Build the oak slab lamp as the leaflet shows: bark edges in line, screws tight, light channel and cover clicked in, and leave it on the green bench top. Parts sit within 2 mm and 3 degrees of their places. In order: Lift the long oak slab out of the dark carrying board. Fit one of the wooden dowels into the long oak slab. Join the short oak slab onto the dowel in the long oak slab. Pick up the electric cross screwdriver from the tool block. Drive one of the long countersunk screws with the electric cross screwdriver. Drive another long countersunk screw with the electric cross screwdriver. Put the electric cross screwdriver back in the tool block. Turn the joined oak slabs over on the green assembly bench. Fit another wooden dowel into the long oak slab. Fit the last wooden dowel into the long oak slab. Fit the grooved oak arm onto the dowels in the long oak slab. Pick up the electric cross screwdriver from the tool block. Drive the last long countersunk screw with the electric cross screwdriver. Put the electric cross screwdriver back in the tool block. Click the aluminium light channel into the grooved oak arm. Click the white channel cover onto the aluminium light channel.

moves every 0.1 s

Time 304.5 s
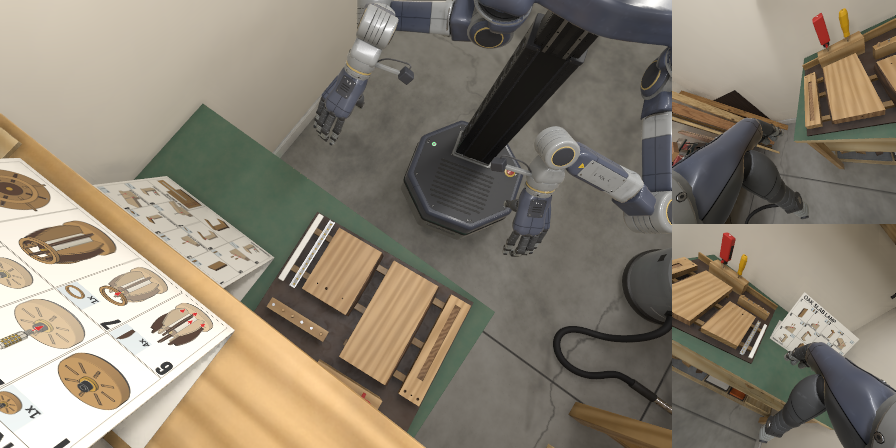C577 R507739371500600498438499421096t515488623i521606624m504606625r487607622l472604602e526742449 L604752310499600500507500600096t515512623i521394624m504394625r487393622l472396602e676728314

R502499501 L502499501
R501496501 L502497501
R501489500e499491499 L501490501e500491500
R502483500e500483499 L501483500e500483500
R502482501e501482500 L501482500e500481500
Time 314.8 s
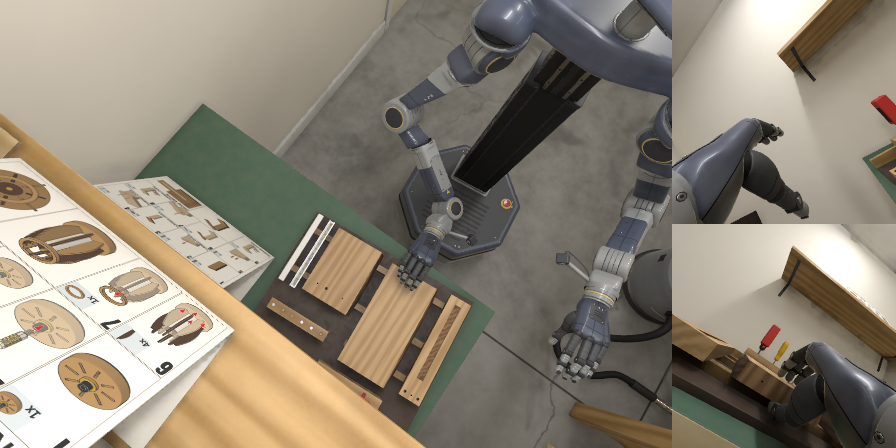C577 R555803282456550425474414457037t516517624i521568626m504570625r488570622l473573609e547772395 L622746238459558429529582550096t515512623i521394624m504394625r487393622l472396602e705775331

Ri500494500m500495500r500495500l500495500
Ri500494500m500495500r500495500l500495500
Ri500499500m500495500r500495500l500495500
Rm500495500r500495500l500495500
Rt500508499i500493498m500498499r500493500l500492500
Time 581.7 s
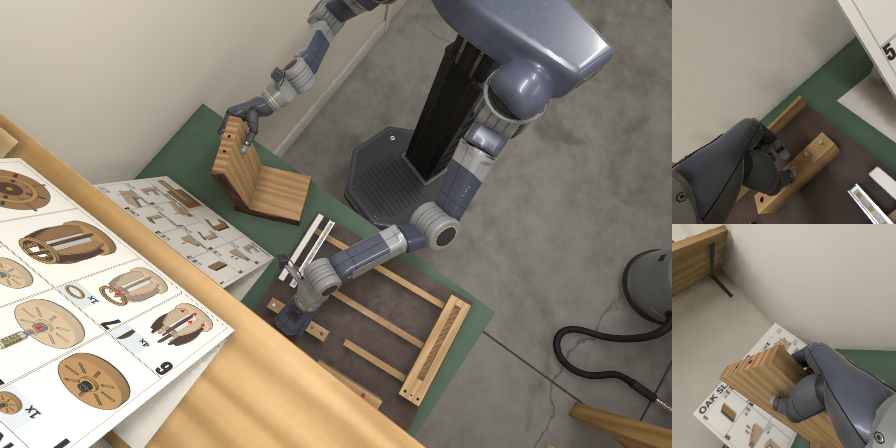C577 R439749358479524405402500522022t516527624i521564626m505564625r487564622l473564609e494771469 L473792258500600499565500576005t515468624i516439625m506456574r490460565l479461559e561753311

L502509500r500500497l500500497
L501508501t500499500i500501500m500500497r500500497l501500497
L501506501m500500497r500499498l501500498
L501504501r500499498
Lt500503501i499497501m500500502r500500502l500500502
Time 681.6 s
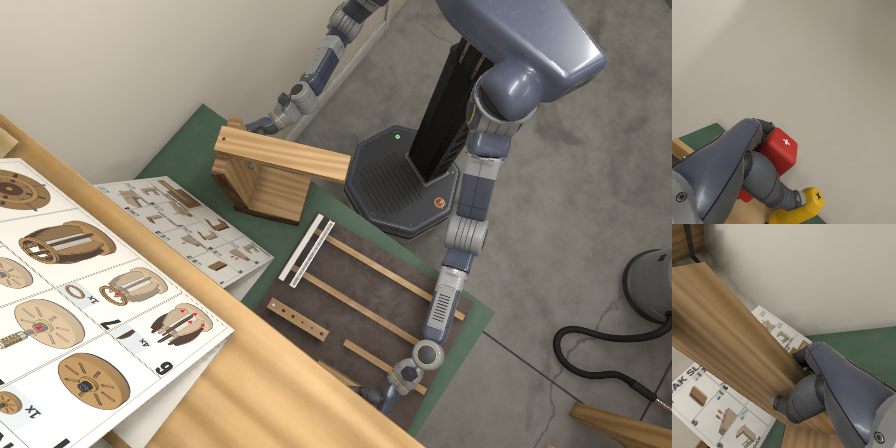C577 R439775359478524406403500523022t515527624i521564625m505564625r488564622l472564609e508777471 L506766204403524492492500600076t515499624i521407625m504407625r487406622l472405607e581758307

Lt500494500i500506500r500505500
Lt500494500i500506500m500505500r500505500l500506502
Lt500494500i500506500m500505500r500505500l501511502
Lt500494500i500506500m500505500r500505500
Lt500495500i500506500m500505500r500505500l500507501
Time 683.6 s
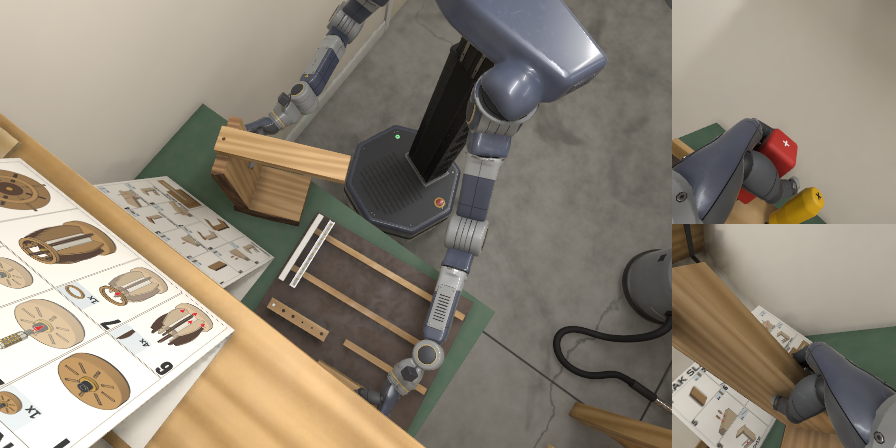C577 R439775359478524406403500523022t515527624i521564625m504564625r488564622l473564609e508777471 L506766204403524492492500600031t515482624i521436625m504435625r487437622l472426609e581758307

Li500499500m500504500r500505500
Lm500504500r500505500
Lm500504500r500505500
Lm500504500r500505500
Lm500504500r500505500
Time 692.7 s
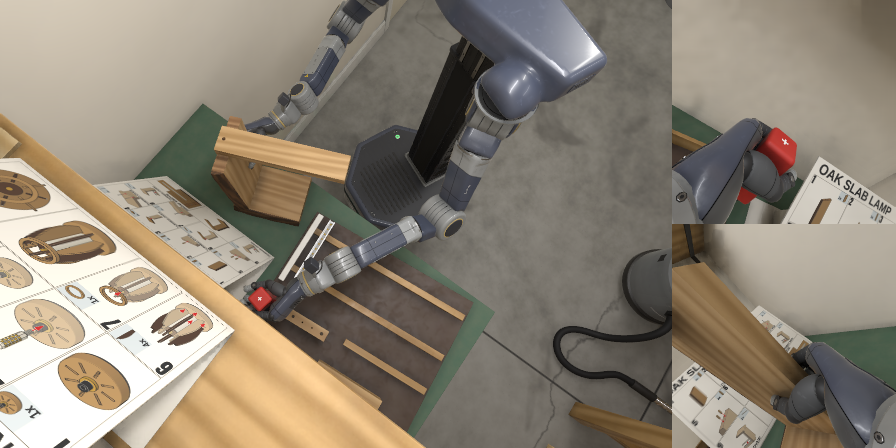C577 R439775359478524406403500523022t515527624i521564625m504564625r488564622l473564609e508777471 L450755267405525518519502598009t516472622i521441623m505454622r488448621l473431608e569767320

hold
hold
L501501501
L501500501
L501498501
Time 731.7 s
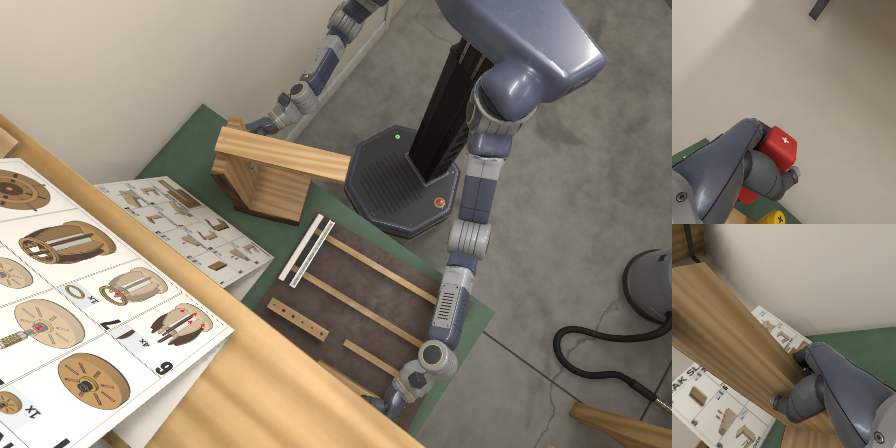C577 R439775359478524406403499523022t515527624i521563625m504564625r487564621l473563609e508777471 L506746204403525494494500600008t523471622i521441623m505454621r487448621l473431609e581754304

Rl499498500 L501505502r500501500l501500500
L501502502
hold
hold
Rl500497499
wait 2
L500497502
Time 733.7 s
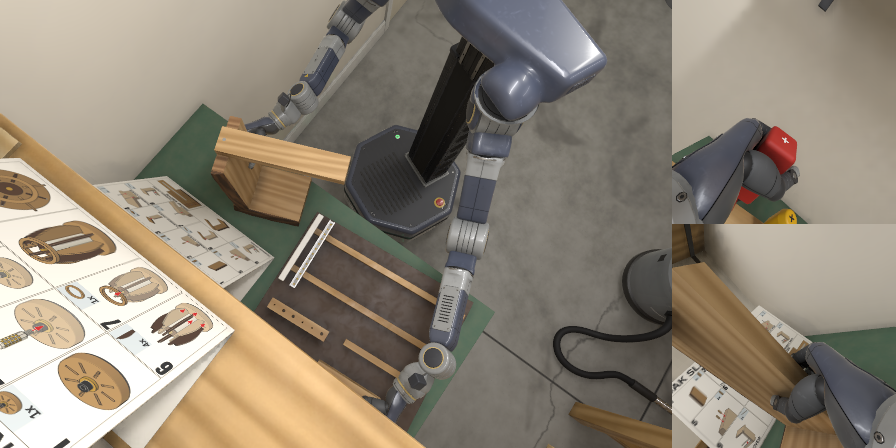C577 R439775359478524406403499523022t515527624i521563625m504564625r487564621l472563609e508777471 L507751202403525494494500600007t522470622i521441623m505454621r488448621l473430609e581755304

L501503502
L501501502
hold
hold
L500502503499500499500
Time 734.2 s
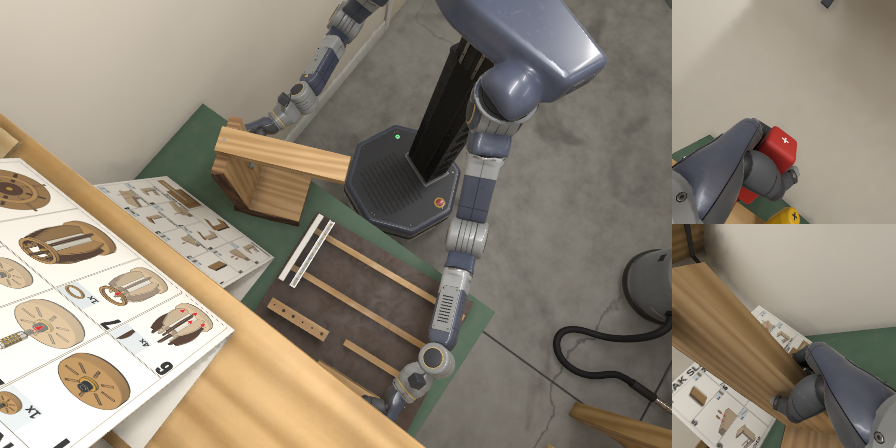C577 R439775359478524406403499523022t515527624i521563625m504564625r487564621l472563609e508777471 L507752202403525494494500600007t522470621i521441623m505454621r488448621l473430609e580755305

L499506504498500498500
L499512505498500498500
L499517504
L500522503499501499500t503477493r500502499
L500521502
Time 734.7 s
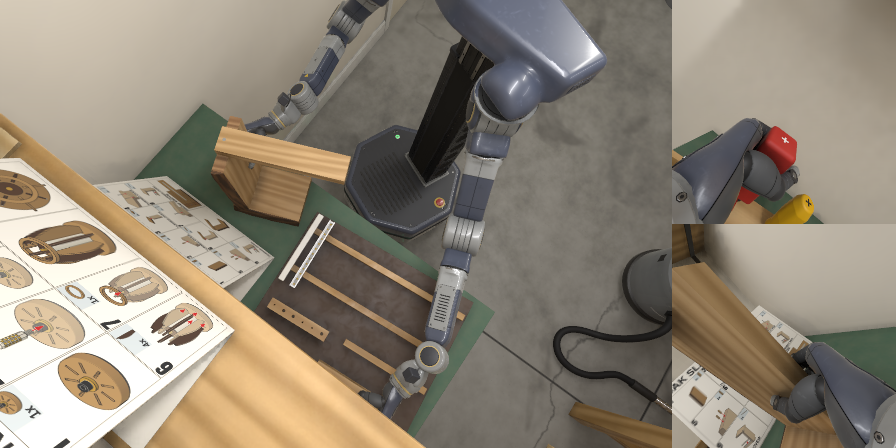C577 R439775359478524406403499523022t515527624i521563625m504564625r487564621l472563609e508777471 L506762204404527494494503600007t523470622i521441623m505454621r488448621l473430609e579757307

L501518502
L501513502
L501506502
hold
hold
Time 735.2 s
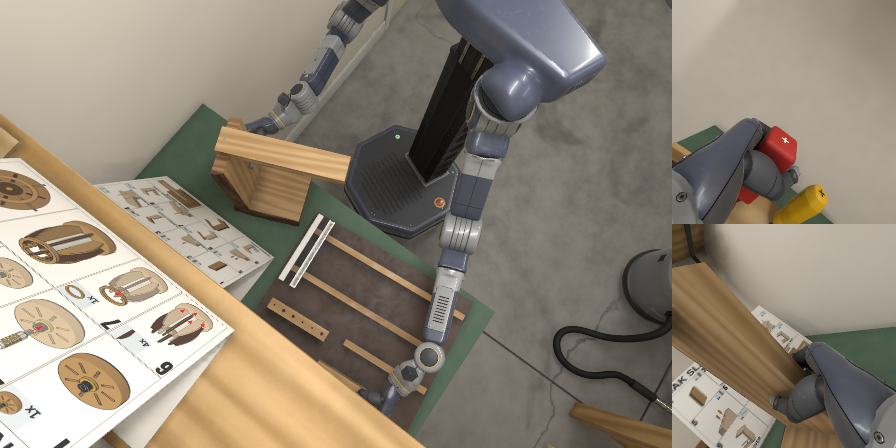C577 R439775359478524406403499523022t515527624i521563625m504564625r487564621l472563609e508777471 L506767204404527494495503600007t523470622i521441623m505454621r488448620l473430609e578758308

L500499501t501482495i500507498m500501500l501500500
Lt500494499i500502500m500501500r500501500
Lt500501500i500499500m500499500r500499500l500499500
Lt500502500i500498500m500498500r500498500l500498500
Lt500501500i500498500m500496500r500496500l500496500
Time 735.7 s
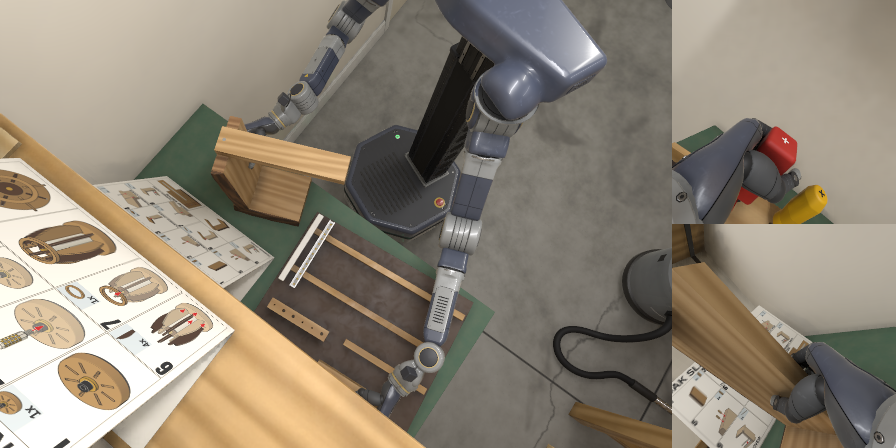C577 R439775359478524406403499523022t515527624i521563625m504564625r487564622l472563609e508777471 L506767204404527494495503600014t522474622i521438623m505452622r488447621l473429609e577758308

Lt500502500i500497500m500495500r500495500l500495500
Lt497512501i500485501m500479502r500481501l501489500
Lt494525502i500472501m500466504r500474501l501485500
Lt493531501i499465500m500463503r500470501l500481497
L501499502t495521501i500479500m500476502r500479501l500486497
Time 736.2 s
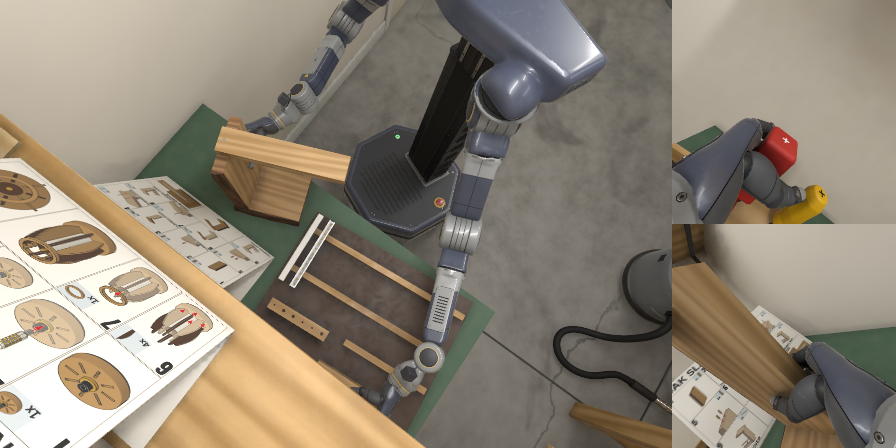C577 R439775359478524406403499523022t515527624i521563625m504564625r487564622l472563609e508777471 L506767204404527494495503600076t516502624i521406625m505415626r488416622l473408608e578758308

Lt498506500i500493500m499485500r500483500l500493498
Lt500497500l500499500
L501498501t500496500r500495499l500499500
L502497501m500498500
L504495501
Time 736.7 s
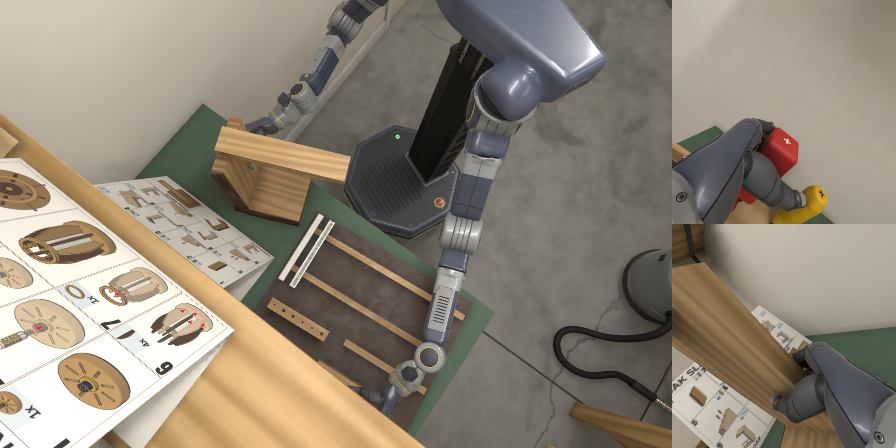C577 R439775359478524406403499523022t515527624i521563625m504564625r487564621l472563609e508777471 L507767204404527494495503600083t515502624i521404625m504405626r487404622l473404607e578758308

L507492502e508501500
L512488502e511501501
L519483502e513502501
L525478503e515502501
L533473504e519502501
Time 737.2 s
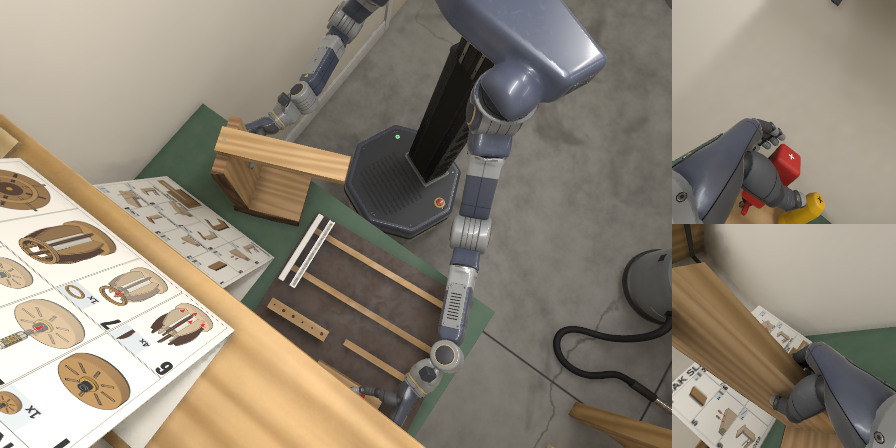C577 R439775359478524406403499523022t515527624i521563625m504564625r487564621l472563609e508777471 L516758204404527494494503600083t515502624i521404625m504404626r487404622l473404607e584759308

L538468504e521500501
L540463503e521496498
L538460503
L532461504
L526464503
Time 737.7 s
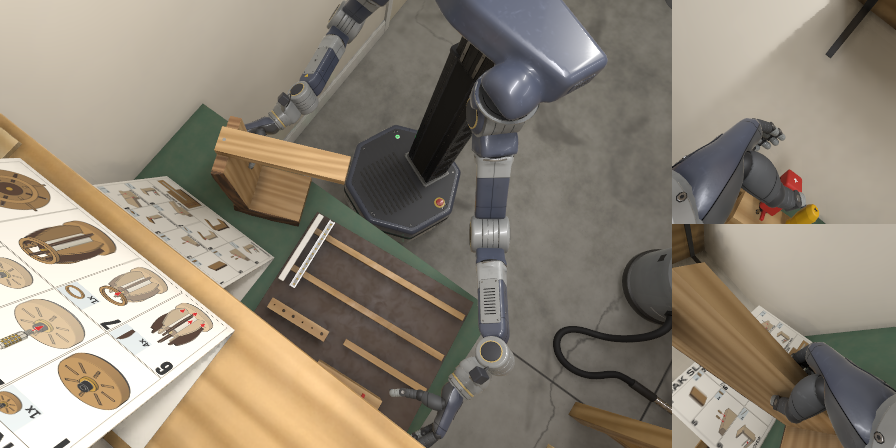C577 R439775359478524406403499523022t515527624i521563625m504564625r487564622l472563609e508777471 L535739206404527494494503600083t515502624i521404625m504404626r487404622l473404607e595757307

L519473502
L512482502
L506491502
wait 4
Lt500501500
Lt500503500i501497500m500498500r500507500l499500500
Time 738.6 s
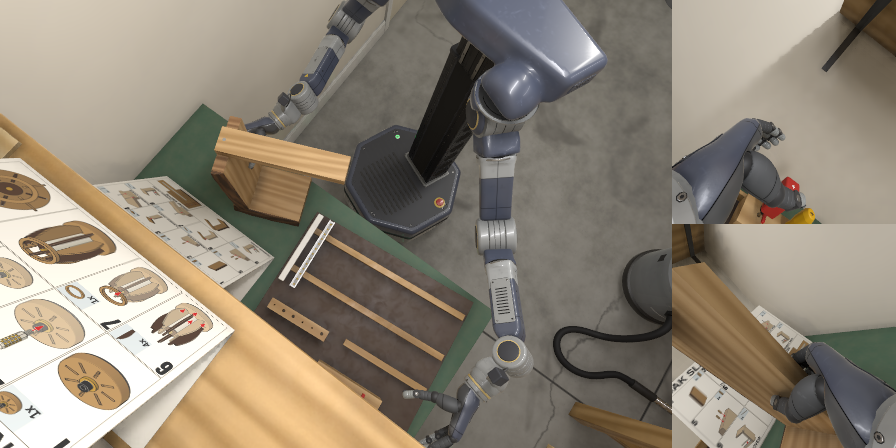C577 R439775359478524406403499523022t515527624i521563625m504564625r487564622l472563609e508777471 L540733206404527494494503600083t515502624i521404625m504404626r487404622l473404607e598755306

Lt500506500i502494500m501495500r500534492l501519504
Lt500508499i502492499m502492500r502553469l506547492
Lt500507499i502494499m502492500r503545451l507555466
Lr502522455l504536451
Lr501504475l500509462
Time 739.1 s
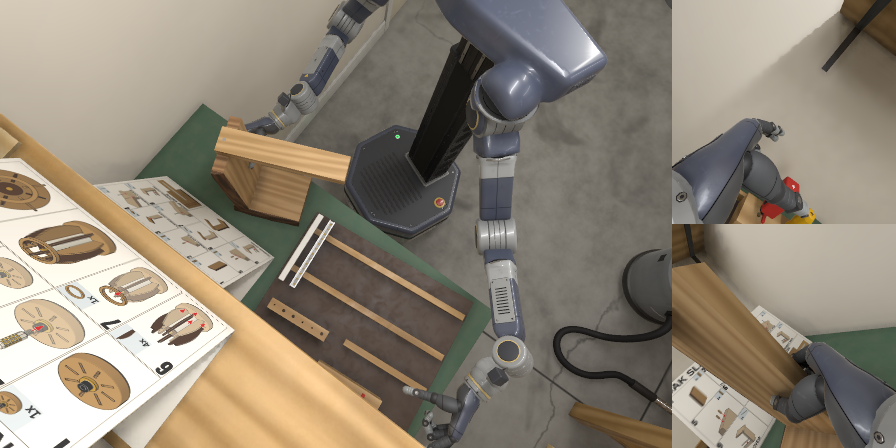C577 R439775359478524406403499523022t515527624i521563625m504564625r487564622l472563609e508777471 L540733206404527494494503600096t515512623i524395624m506395626r490460576l479464578e598755306

Ll500498485
Lr500500498l501499497
Rt503533487m500491496r501495498l501496499 Lr500500498l501500498
hold
Lr500500499
Ll500499499
Rt503529490i500486495m500492497r500496499l500497499 Lt500494501i500504501m500502499l500499499
Rt501513497i500494498m500497499r500499500l500499500 L500499503499501500500t500485501i500515501m500510499l500499499
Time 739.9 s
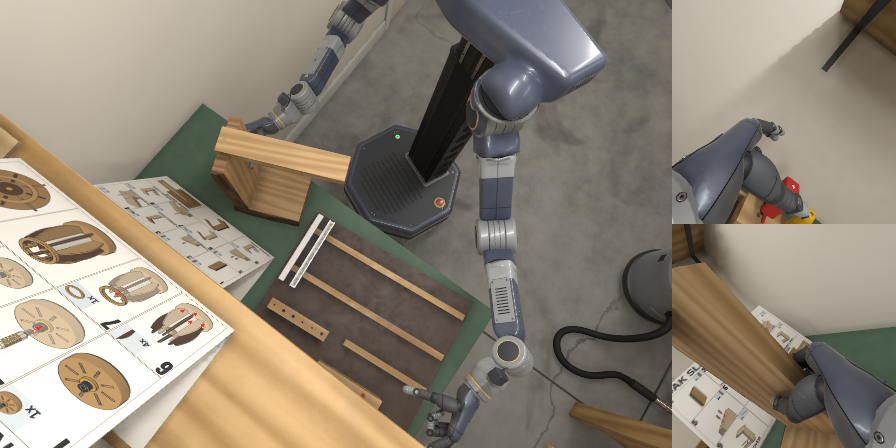C577 R439775359478524406403499523022t515527624i521563625m504564625r488564621l472563609e508777471 L540733206404527494494503600096t515511623i524395624m506395626r490460566l479461561e598755306

Rt500499500i500501500m500501500r500501500l500501500 L498500504498503500500t500484501i500515501m500511500
Rt500498500i500502500m500502500r500502500l500502500 L495501507496506499500t500487500i500512500m500513500
Rt500497500i500503500m500503500r500503500l500503500 L493502510494509499500t500487500i500511500m500513500
Rt500497500i500503500m500504500r500504500l500504500 L491504512493512498500t500485500i500512500m500512500
Rt500491500i500510500m500510500r500510500l500512500 L489505514491515498500t500485500i500512500m500512500
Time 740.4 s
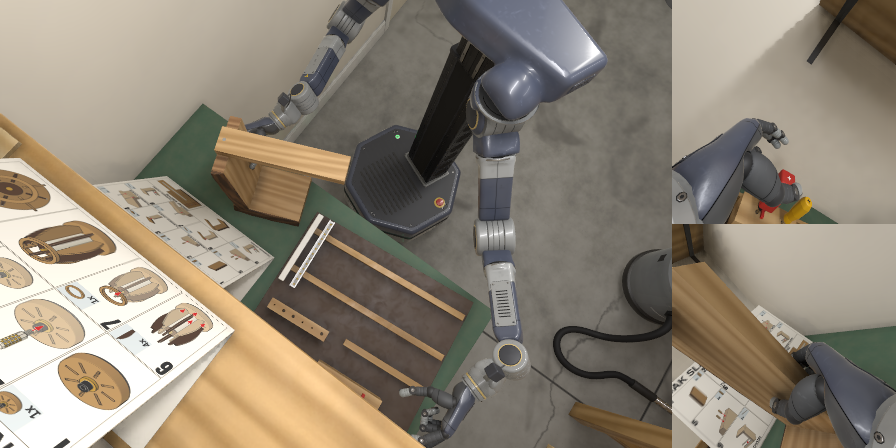C577 R439775358478524406403500523029t515523625i521567625m504567625r488567622l473567609e508777471 L537735210404529505508511599057t515488624i524417626m506414625r490460566l479461560e596754305

Rt500489500i500513500m500513500r500513500l500516500 L488505515490515498500t500488500i500512500m500512500
L488506516491515498500t500491500i500512500m500512500
R501499506t500496500r500506500 L487505517491515498500t500493500i500505500m500512500
R502497510 L487504517490515498500t500498500i500505500m500505500
R505495518 L487505518490515498500t500498500i500503500m500505500
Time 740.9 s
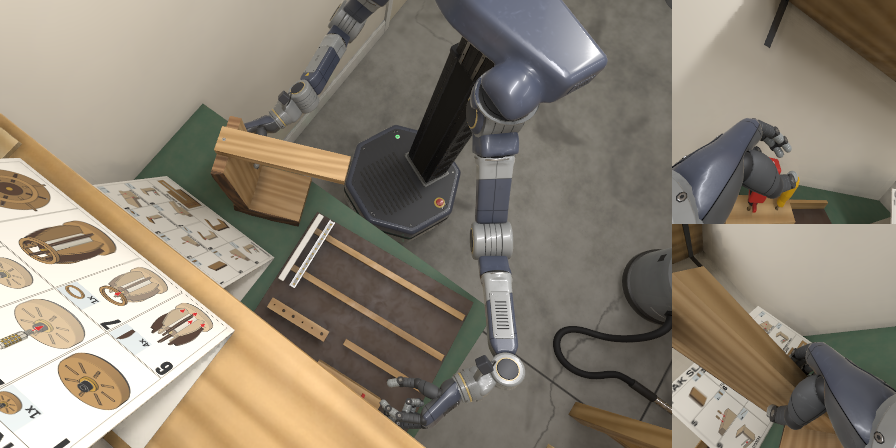C577 R440774360478524406403500523052t515513625i521580625m504580625r488581622l473582609e509777472 L530738219410536526536527589027t515474624i524431626m506432625r490460566l479461560e593751302

R506494525e511498520 L486506519490515498500t500495499i499506499m500503499r500500499l500500499
R507491531e509493527 L485507520490515498500t500499500i500501500m500501500r500499500
R508490535501500500500e506489533 L484507521490515498500t500493498i499504499m500503499r500500499
R508490533504500500500e499486533 L483506522490515498500t500501500i500499500m500500501r500500501
R507490527507501501500e490483528 L482507523490515498500i500499500
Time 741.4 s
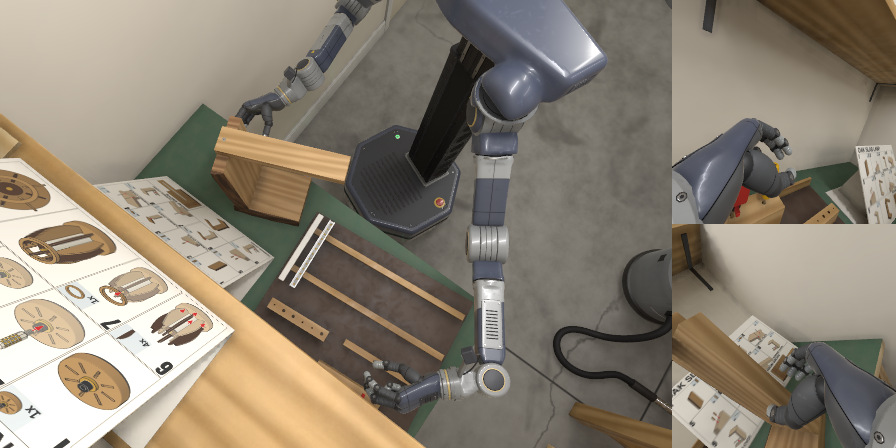C577 R443770376477526406403499524052t515513625i521580625m504580625r488581622l473582609e513773486 L521743230421545542560540569018t515469623i523436625m506435625r490460565l478461559e589747299

R506489518511502501500e480481520 L482507523490515498500
R505488512515502501500e472481511 L482508524490515498500
R504487507517501501500 L481509526489514498500
R503487505518501500500 L480508528489514498500
R504487505518500500500 L479508529489515498500
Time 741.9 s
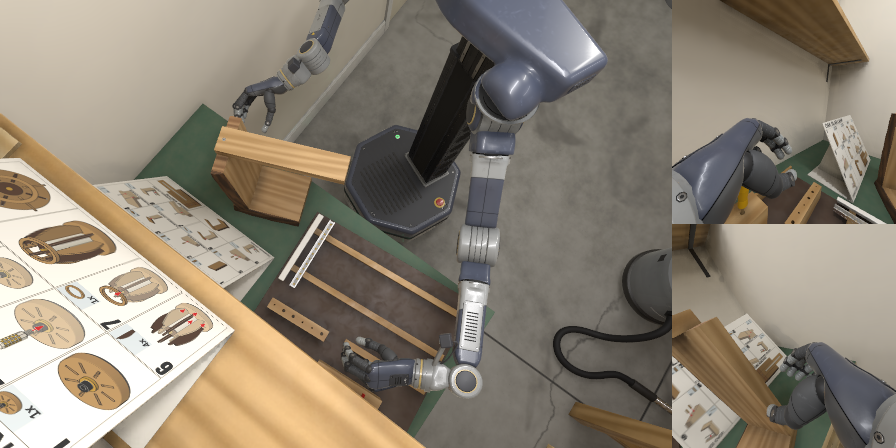C577 R445764382474550418404491525052t515513625i521580625m504580625r488581622l473582609e499763492 L511748243436558552577549541022t515472624i523434625m506434626r490460566l478461559e583745298

R504487505518499501500 L479508529489514498500e491499500
R505486505517498500500 L479508531489514498500
R506484504517496500500e465473492 L479508532488514498500
R507484504517494499500 L479508533488513498500
R507483504515492499500 L479507533488513497500
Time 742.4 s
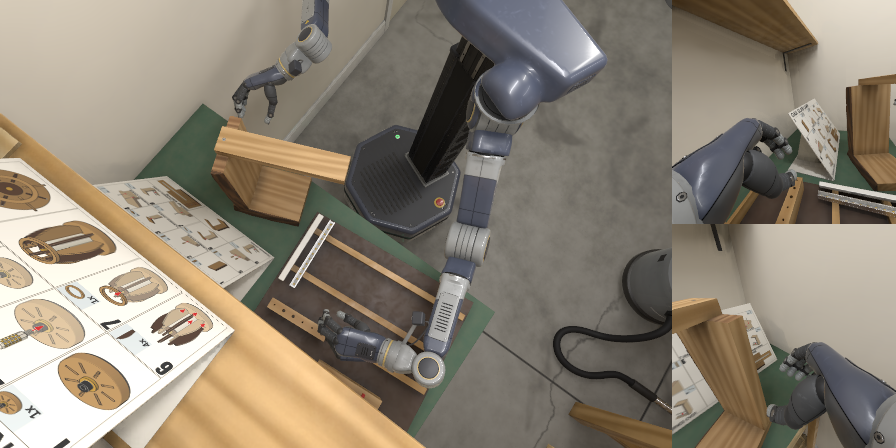C577 R448758385478575437402484515052t515513625i521580625m504580625r488581622l473582609e481750487 L500754259453571552586551508022t515472624i523434625m506434626r490460566l478461559e577747299

R508482504513489498500 L479507533488513497500
R510481504510487497500 L479506533488513497500
R512481504507485497500e491474511 L480506533488512497500
R512481504504484497500 L480505533487512497500
R512482503500483497500 L481505533487512497500
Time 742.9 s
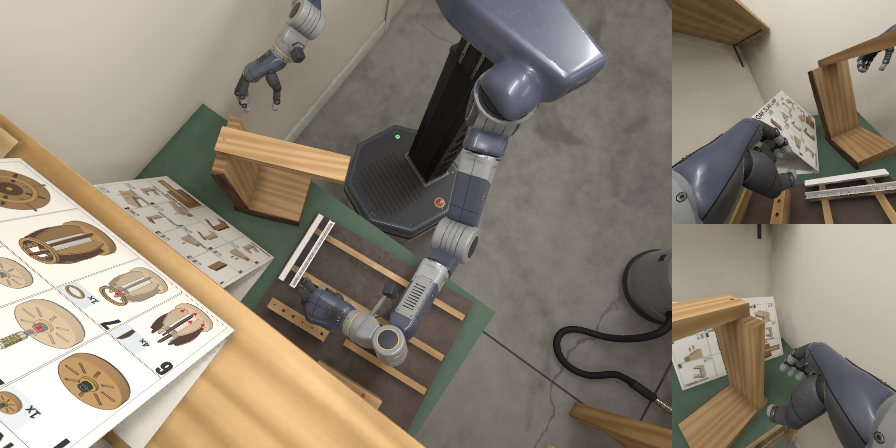C577 R454748387496585448402487488052t515513625i521580625m504580625r488581622l473582609e475737491 L489758276470585543587543476022t515472624i523434625m506434626r490460566l478461559e571749302

R512483502496483498500 L482504532487511496500e490498501
R508488501496489499500 L488503522491508497500
R504495501498496499500 L496500509
hold
hold
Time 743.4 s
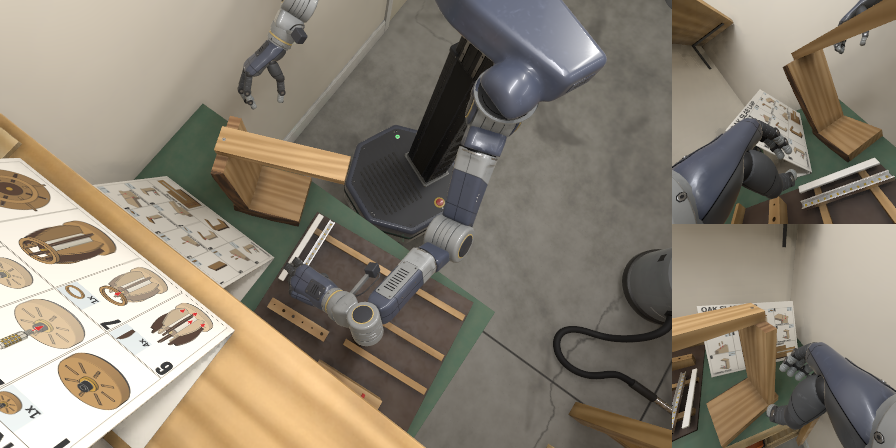C577 R458744387507583445405489472052t515513625i521580625m504580625r488581622l473582609e478736496 L483760285478591534585535461022t515472624i523434625m506434626r490460566l478461559e568748302

hold
hold
hold
L501500500
hold
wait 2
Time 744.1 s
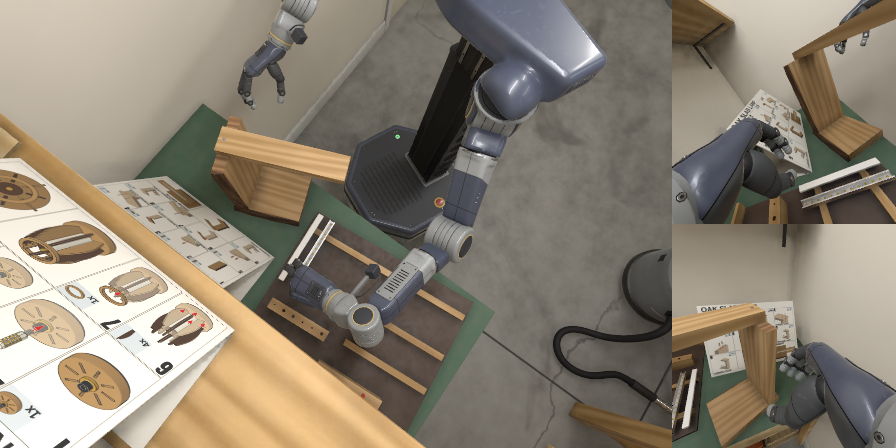C577 R458744387507583445405489472052t515513625i521580625m504580625r488581622l473582609e478736496 L483760284478591535585536461022t515472624i523434625m506434626r490460566l478461559e568748302

R506494501496493500500 L493501514494504498500
R510488501492487499500 L486503527489509496500
R511485501490485499500e516506515 L483503533487511495500
R510485500489486500500 L483503532486511495500
R510486499487487501500 L484503531486511495500
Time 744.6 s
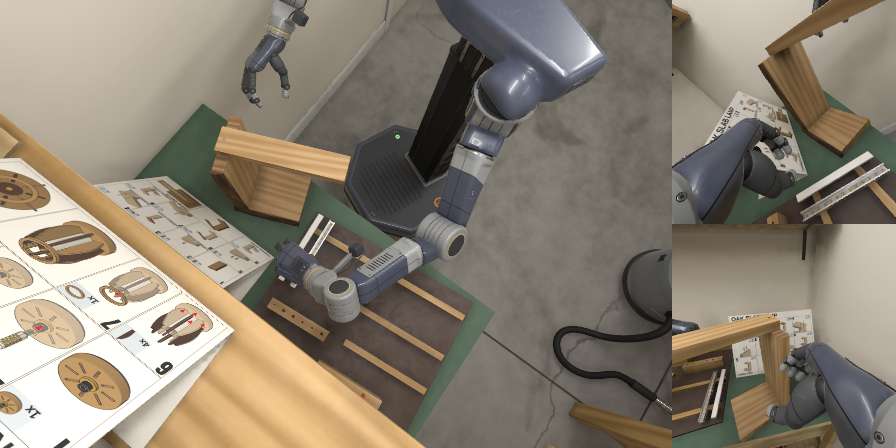C577 R462738387520575437412485455052t515513625i521580625m504580625r488581622l473582609e484739502 L477762296489597520580521443022t515472624i523434625m506434626r490460566l478461559e563747303

R510487498486487502500 L485503529487511495500
R509488498486489503500 L487502526489510495500
R508488498486490504500 L489502522491508496500
R508489498485491505500 L493501516493505497500
R507489497484492506500 L496500510495503498500
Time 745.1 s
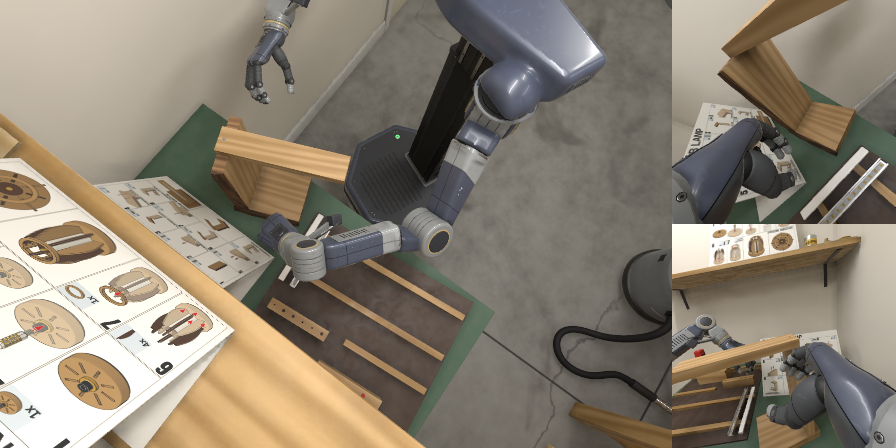C577 R467731385530558424424466444052t515513625i521580625m504580625r488581622l473582609e495751502 L470764308499600501570502429022t515472624i523434625m506434626r490460566l478461559e554743305

R506489497485494508500e517524490 L499500505498502499500
R505489496485495509500
R505490496485497510500
R504491496486498511500
R503491496487499512500
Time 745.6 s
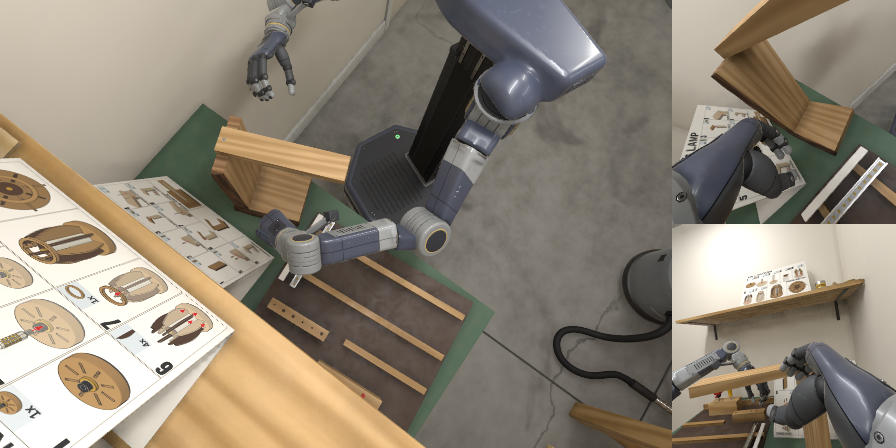C577 R469725382528539413436440452052t515513625i521580625m504580625r488581622l473582609e505765494 L469764309500600500569500428022t515472624i523434625m506434626r490460566l478461559e553742305

R502491496487500512500
R501492496488502513500
R500493496489503514500
R499493496489504514500
R499493496490505515500e512512478
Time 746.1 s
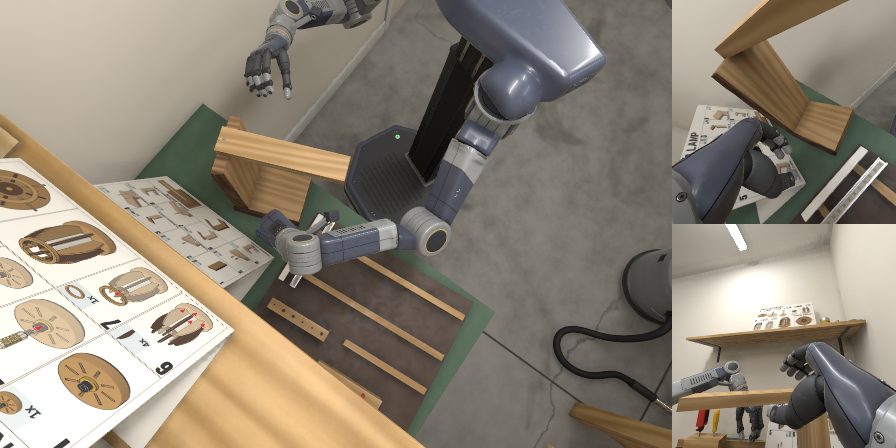C577 R468720380517524405453417470052t515513625i521580625m504580625r488581622l473582609e514776480 L469764309500600500569500428022t515472624i523434625m506434626r490460566l478461559e553742305

R499493496491506515500e509509481
R498493497492507515500
R498494496492507515500
R498494496493507515500
R497494496493508515500
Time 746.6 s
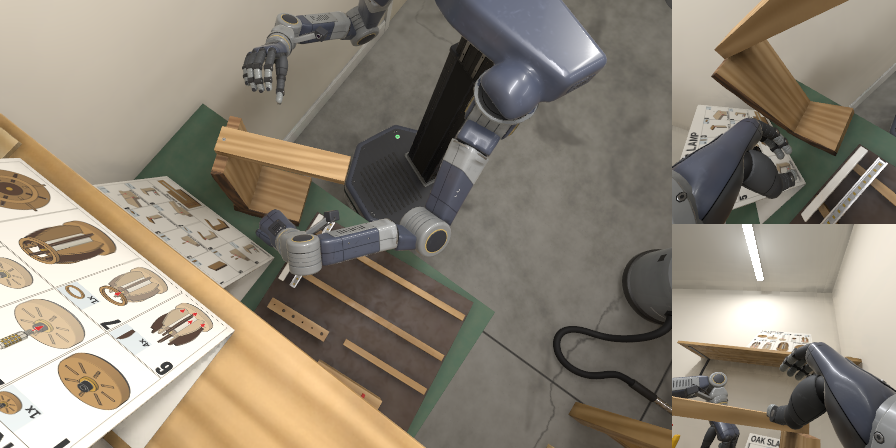C577 R466716377500512401476404489052t515513625i521580625m504580625r488581622l473582609e519780470 L469764309500600500569500428022t515472624i523434625m506434626r490460566l478461559e553742305

R497494497494508515500
R497496497495508513500
R498496497496507511500
R499497498497505508500
R500498500498503506500
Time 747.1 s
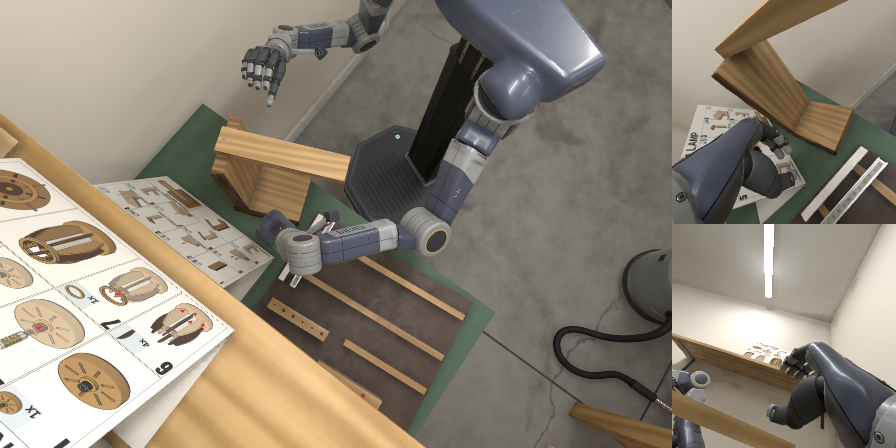C577 R464713375486502401496400499052t515513625i521580625m504580625r488581622l473582609e520781465 L469764309500600500569500428022t515472624i523434625m506434626r490460566l478461559e553742305

hold
R501499501
hold
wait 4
R502500500
hold
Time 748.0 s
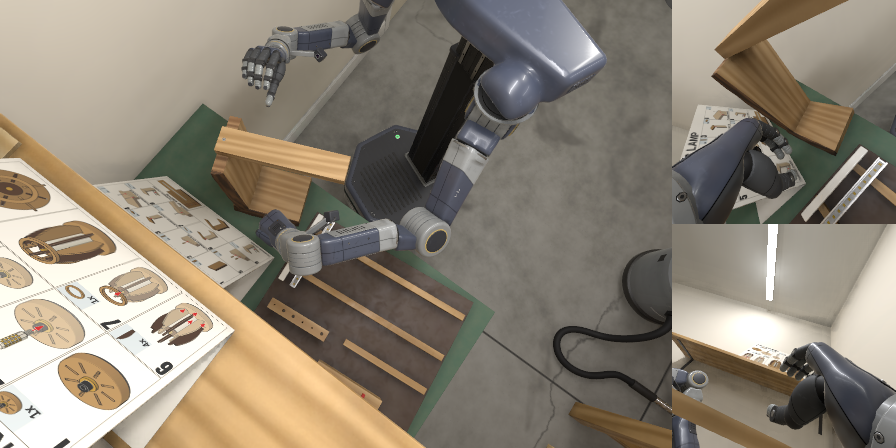C577 R463713375485500401499400500052t515513625i521580625m504580625r488581622l473582609e519781465 L469764309500600500569500428022t515472624i523434625m506434626r490460566l478461559e553742305

hold
R501499501
hold
B500497505
B499489518
B499479535
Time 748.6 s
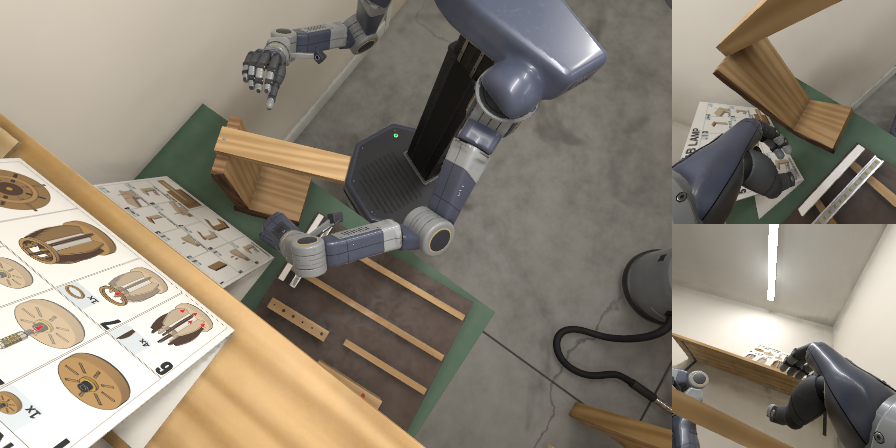C577 R464713372488500401499400500052t515513625i521580625m504580625r488581622l473582609e518781465 L472764307500600500572500430022t515472624i523434625m506434626r490460566l478461559e555742306

R500499504499500500500 B499470550
B499464559
B499463561
B499466556
B499474545
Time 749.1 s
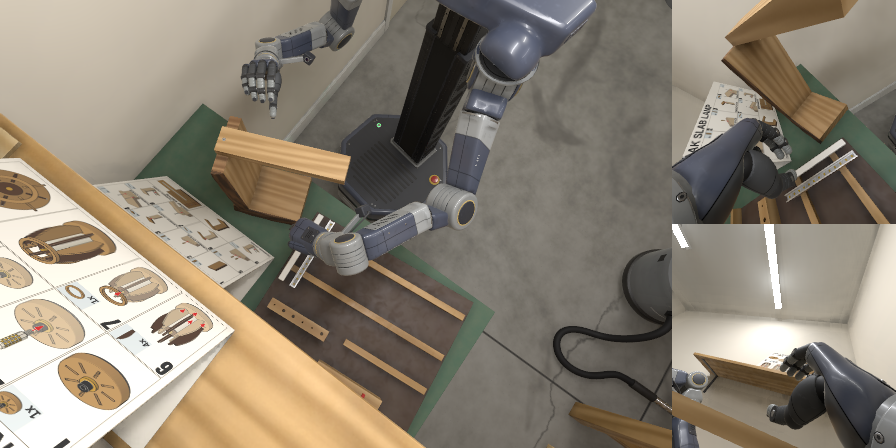C577 R466713367509499400499400501052t515513625i521580625m504580625r488581622l473582609e500781467 L488764304500600499585500447022t515472624i523434625m506434626r490460566l478461559e569742319

B499484528
hold
hold
hold
hold
